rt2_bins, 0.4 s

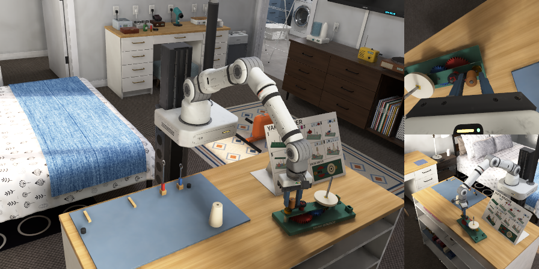R 739 -14 967, 2 9 -100, -37 -93 -9, 34. Base. Camera 1436 -959 1811, -71 52 -47, 56 83 8

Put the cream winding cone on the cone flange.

0 128 127 149 128 128 128 177 128 128 128
